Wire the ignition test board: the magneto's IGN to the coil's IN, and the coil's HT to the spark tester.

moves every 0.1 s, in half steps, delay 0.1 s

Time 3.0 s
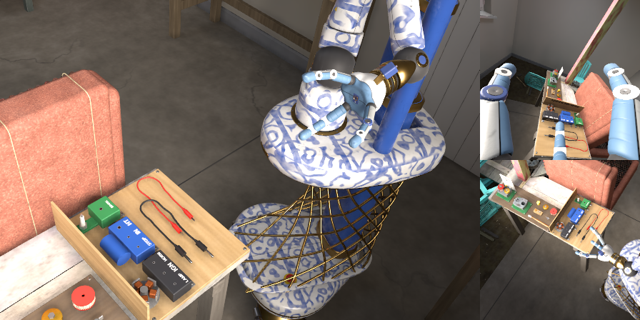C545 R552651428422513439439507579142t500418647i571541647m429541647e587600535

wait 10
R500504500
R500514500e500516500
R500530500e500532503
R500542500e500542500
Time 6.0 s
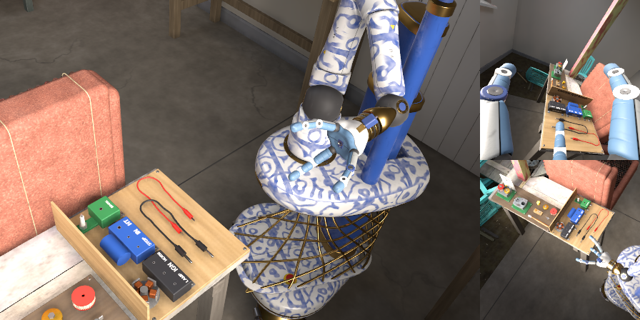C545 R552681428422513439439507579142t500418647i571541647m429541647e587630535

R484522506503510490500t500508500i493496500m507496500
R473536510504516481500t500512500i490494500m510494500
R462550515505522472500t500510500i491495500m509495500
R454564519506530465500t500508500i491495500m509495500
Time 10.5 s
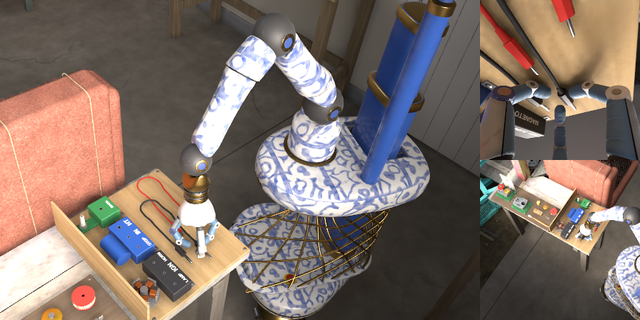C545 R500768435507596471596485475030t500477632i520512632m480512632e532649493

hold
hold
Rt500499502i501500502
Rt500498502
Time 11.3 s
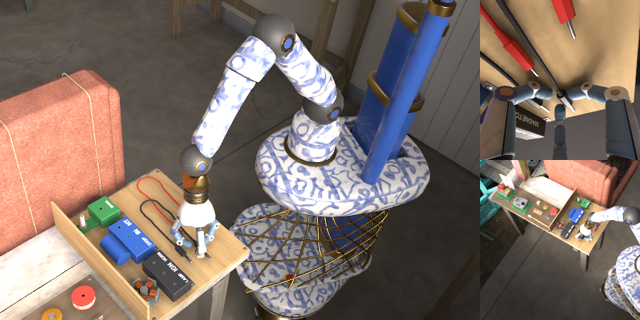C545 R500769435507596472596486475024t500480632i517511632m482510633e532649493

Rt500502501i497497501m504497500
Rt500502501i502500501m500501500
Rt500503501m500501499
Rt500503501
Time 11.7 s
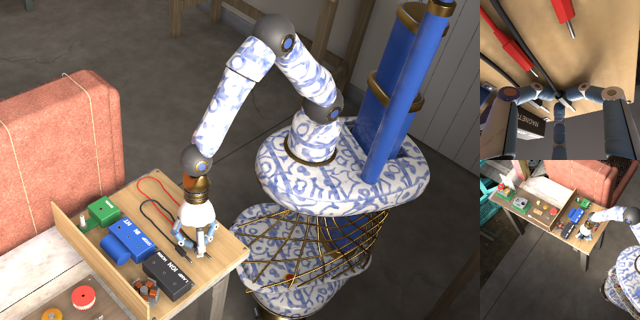C545 R500769435507596472596486475019t500484632i515510632m484509633e532649493

Rt500499500i499498500m504498498
Rt500500499i496496498m506497497
Rt500502498i493495497m508496496
hold
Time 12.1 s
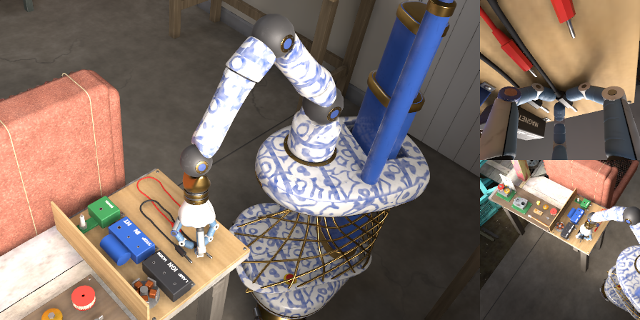C545 R500769435507596472596486475017t500485631i515509631m485507632e532649493

R500502500i494496498m506499497
R500498500
R500492500i495496498
R497476500502498504500t500501499i496497498m505502498
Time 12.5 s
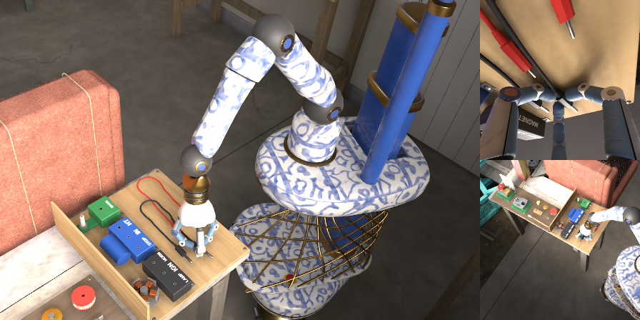C545 R500769435507596472596485475015t500485631i515509631m486505631e532649493

R494458501505498511500m503503499
R490440500509498521500t500502500i495497498m505500498
R483428500513496527500m505499498
R471424499515496530500
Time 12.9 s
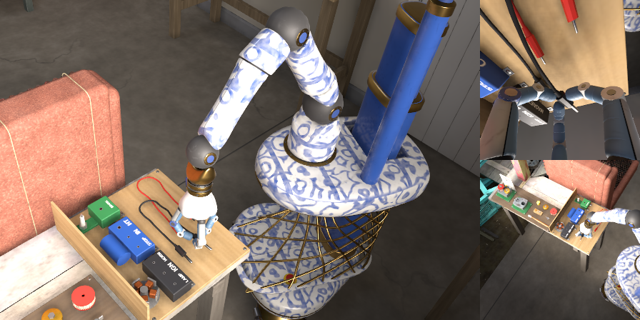C545 R498759435497597476597497477015t500485631i515509632m487506631e539644493

R460428501517496534500t500503498i493496497m506499497
R453432503517496534500i493496496m506498496
R448440504517496534500i492495496m507499496
R440456504519498536500e530502475
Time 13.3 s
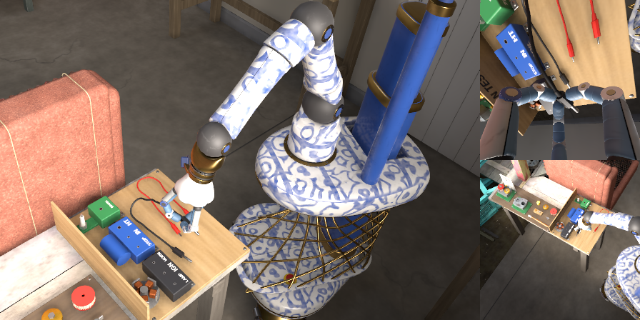C545 R488743436475596487596523481014t500486631i515509632m487504631e551639492

R436470503519498536500m506500497e521510464
R433488504520496534500t500504498m507499497
R429500506520496534500
R429506506519498536500
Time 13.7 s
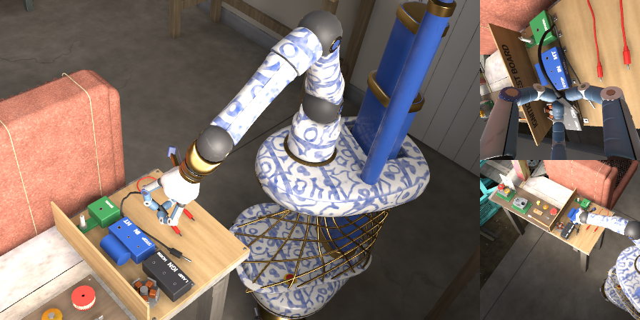C545 R474738438452588499587547488013t500486631i515509632m488504631e555641486

R432510506519498536500
R433516504520496534500
R435522505520498534500
R443526504518498533500
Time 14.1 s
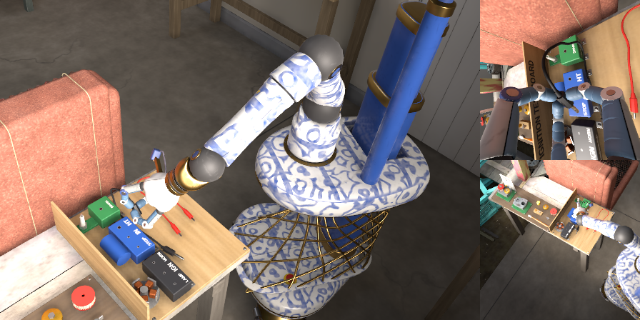C545 R458740439433573509573568498013t500487631i515509632m488503631e556648474

R454530502518498530500
R466530503514498525500
R477528501512498518500
R487522501508498513500m506500497
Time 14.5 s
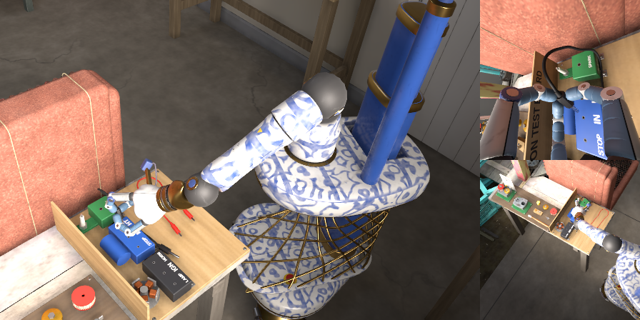C545 R449746440420558516559580507013t500487631i515509632m488503631e559661459

R494514501506500509500t500502499i493495497m505501498e519536470
R500508500
R500504500
hold
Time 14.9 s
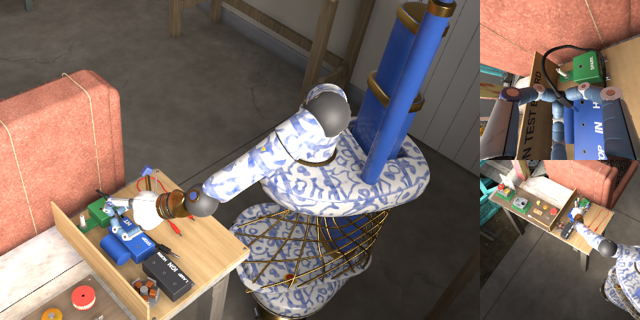C545 R448748440417553518555583510013t500486632i515509633m488503632e562668453

hold
R499502504502500504500
R496504509504500505500
R495504511505500506500
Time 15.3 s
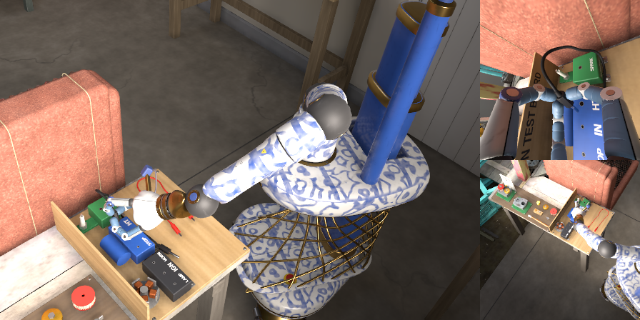C545 R447749441416551519554584511013t500486632i515509633m488503632e563669452

R493506513505500506500
R497508508505500503500
R498508503503500502500
R500510500
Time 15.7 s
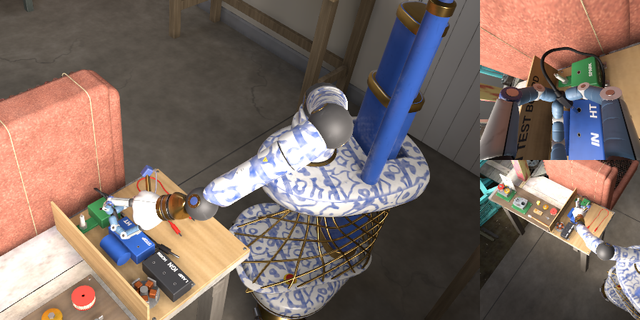C545 R446750443415548521551585514013t500486632i515509633m488503632e564673449

R501512498t500504498i492495496m506501497
R501512498t500506497i491496495m507501496
R502514497i491496495
Rm507502497
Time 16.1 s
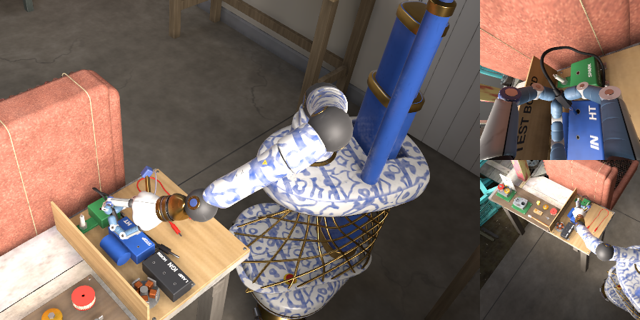C545 R446750444414547521550585514013t500484633i515507633m488501631e564675449

hold
hold
R504506498
R501500498
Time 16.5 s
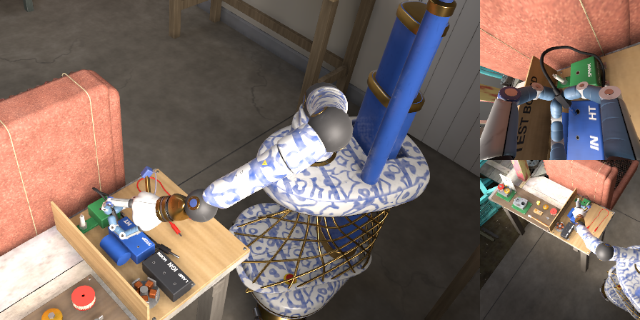C545 R446751444414547521550585514013t500484633i515507633m488500631e564675449

R500496500
R500496500
R500496500
Rt500504498i494496497m505502498
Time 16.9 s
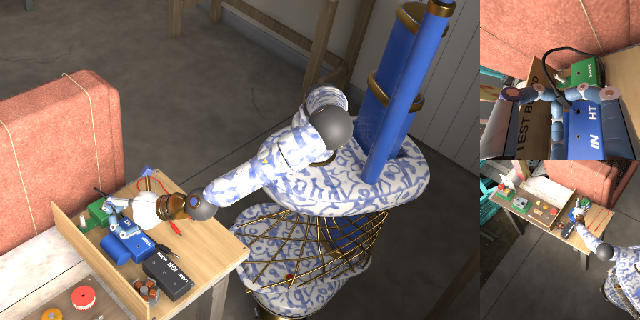C545 R446750444415548521551585514012t500486632i514509633m488502632e564674449

Rt500503498
hold
Ri494495496
R500500500502500504500
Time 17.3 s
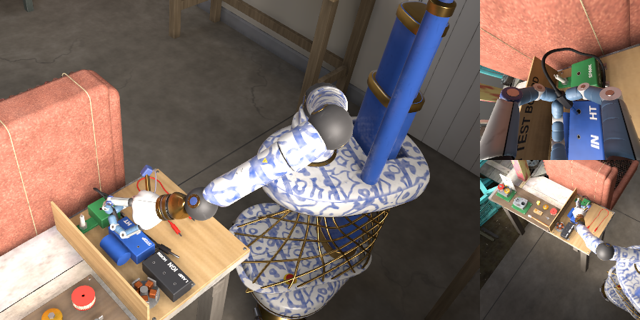C545 R446750444415548521551585514013t500486632i515510633m488502632e564674449

R501500498505500506500
R503500500509500509500
R503500500509500511500
R501502498506500509500
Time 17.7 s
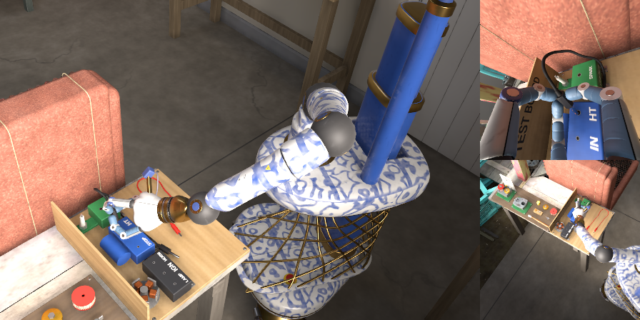C545 R446749444412542523547587518013t500486632i515509633m488503632e566677447

R501506498
R501508498502500501500
R501508498
R500508500
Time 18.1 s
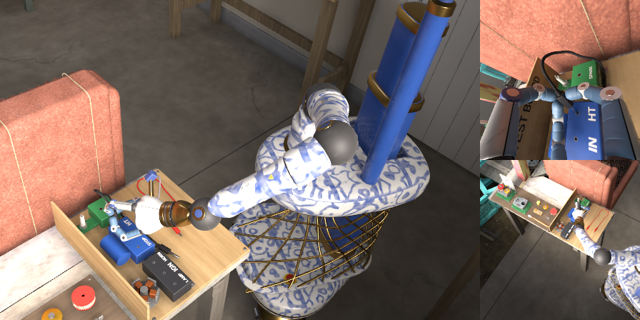C545 R446750443411539524544588520013t500486632i515509633m488503632e568681445

R500510500m506501497
Rt500505497i491495495
Rm507501497
Rt500506496
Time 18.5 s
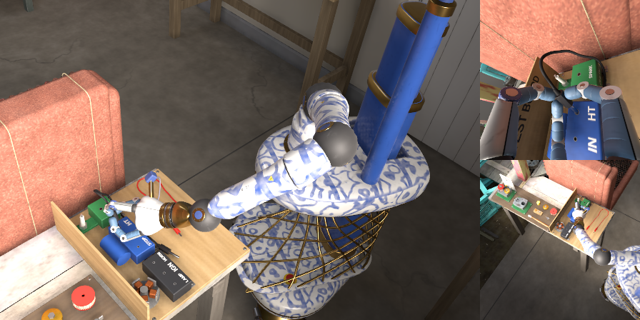C545 R446751443411539524544588520013t500485633i516507633m489502631e568681445

Ri490497495
Rt500507496i489496494m507501496
R504506498503498502500t500509495i487495493m509500495
R506506495508498503500i487495492m509500494
R510506490511500505500
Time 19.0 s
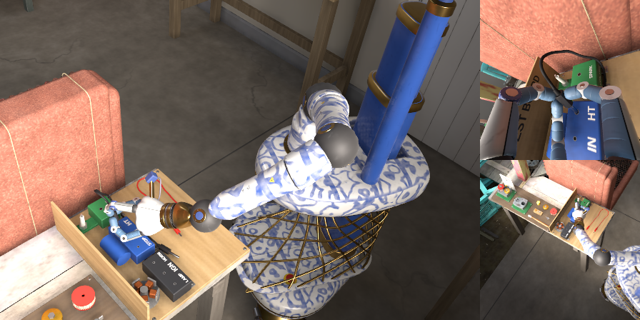C545 R447751443410537524543588522012t500485632i515507633m489501631e569682444

R511508488513500507500
R513510489512498504500i487494492m510499493
R509512491511498498500
R505514496505500496500
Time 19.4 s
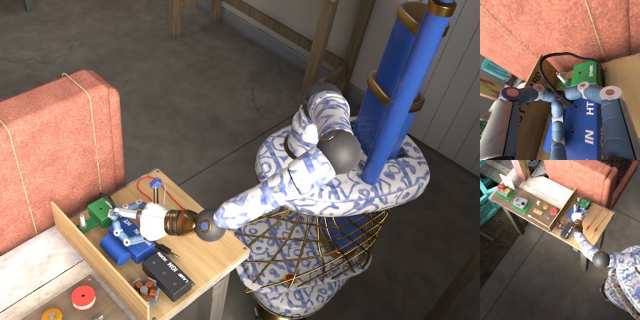C545 R449751441409532526540587530012t500486632i516508633m489501631e571685443

R501514498
R501512498500500497500
hold
hold
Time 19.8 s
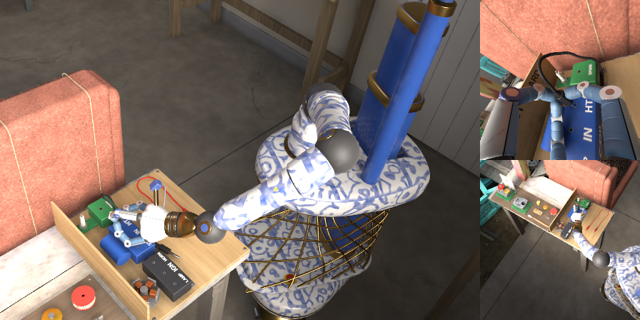C545 R449752441410533527541586531012t500486632i516507633m490500630e570685443

R500510500497500488500t500506497i489495494m506500496
R499508502493500475500t500502499i496498498m502500499
R499504502492500467500t500499500i500501500m500501500
R499502502491500464500t500499500i501501500m499501500
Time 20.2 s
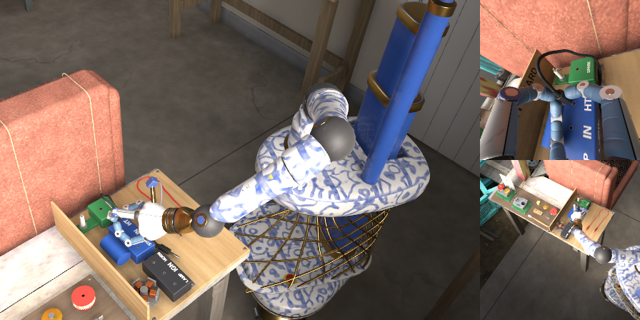C545 R449752441414544526550582529013t500485632i517507633m490499630e566679446

R498498503490500463500t500499500i501501500m498502500
R498494503490500463500t500499500i501501499m497502500
R498490503488500462500t500495500i503503499m493505501
R497488505488500462500t500494500i504504499m492508501
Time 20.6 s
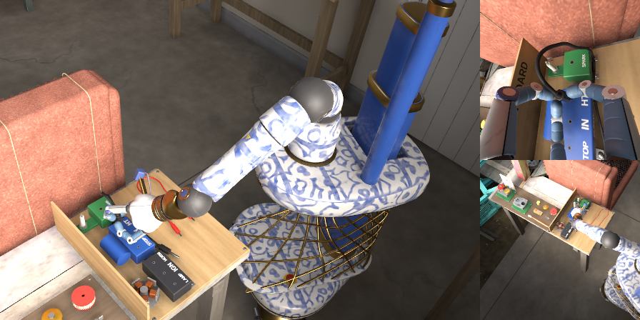C545 R450752441428566522570568523018t500482632i519508633m488501630e553664459

R498488506488500462500i502503500m494508502
R499490504488500465500t500499500i499501500
R500490503488500465500m499503501
R500492503490500463500i498499500
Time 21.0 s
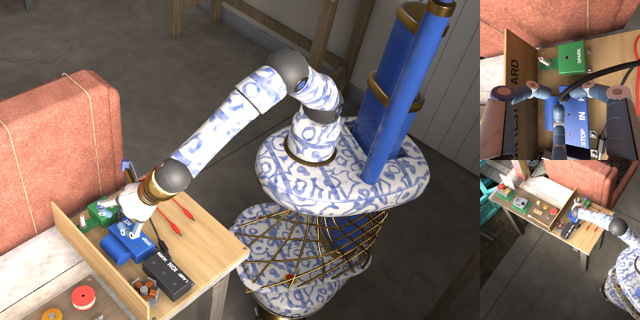C545 R450751441448584516585549518029t500477632i521512632m481509632e540657472

R498492503490500463500m500501500
R498492503490500463500
R499492504488500462500m500501500
R499492504487500463500
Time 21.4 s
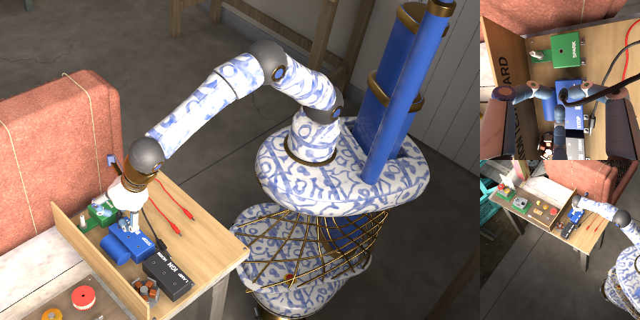C545 R451749442473596509595526515028t500478632i519511632m481510632e529659481

R499494504490500469500
R498494503491500474500
R499496502494500484500
hold
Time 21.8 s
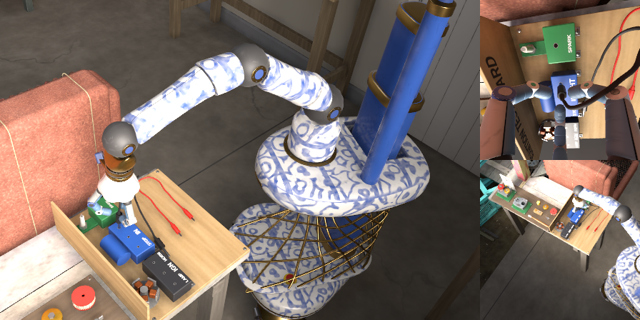C545 R451748442494600502599506514028t500478632i519511632m481511632e520665486

hold
hold
hold
hold
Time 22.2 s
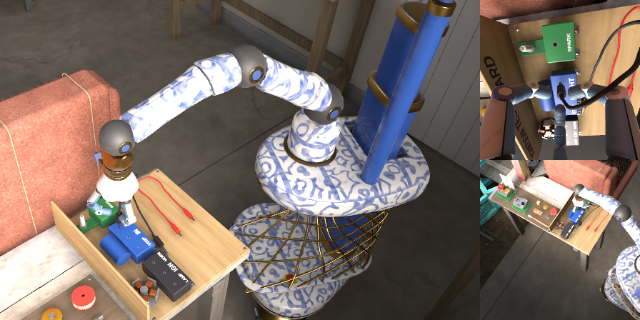C545 R451748442495600501599505514028t500478632i519511632m481511632e518666486

hold
hold
hold
R500500503i499500500m501499500
R501500506t500504500i496498500m504498500
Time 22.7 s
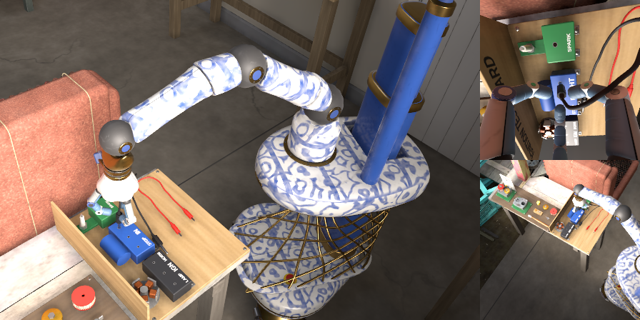C545 R451748442495600502599505514028t500478632i519511632m481511632e518666486

hold
Rt500504500i496498500m504498500
R500500500t500503500i496498500m504497500
Rt500503501i496498500m504497500
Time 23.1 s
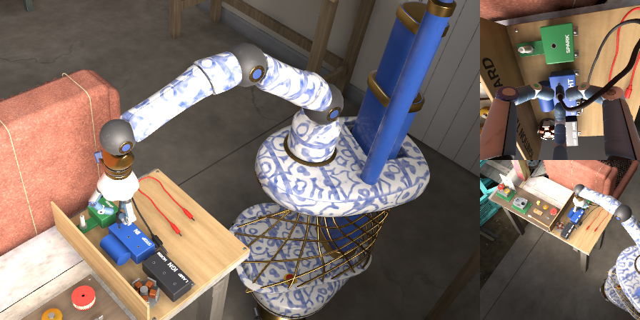C545 R451748443495600502599505514019t500482632i515509632m485509632e519665487

Rt500503500i496498500m504497500
Rt500504500i496497500m504498500
Rt500504500i496497500m504498500
R500500500t500504500i496497500m504498500
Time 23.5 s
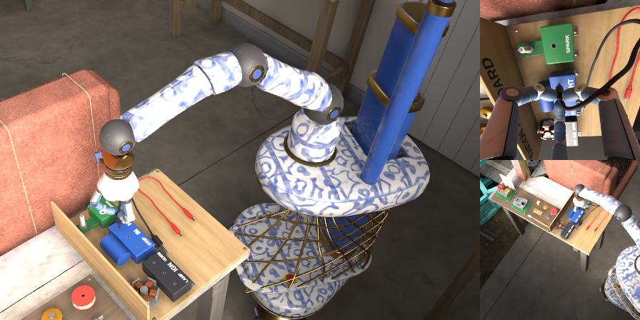C545 R451748443495600502599505514009t500486632i511506633m490506633e519665487

R500504500t500504500i496498500m504498500
R500510500t500499500i495498500m501500500
R500518500t500505497i493496495m507496495
R500524500t500515489i481490482m519489483
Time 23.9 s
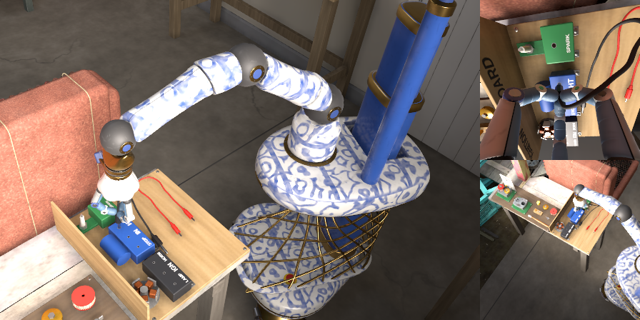C545 R451748443495600501599505514004t500488633i508504633m492504633e518665487

R498530499t500522482i474486470m527485470
R498534499t500524479i472484466m529484466
R499532502
R499536502
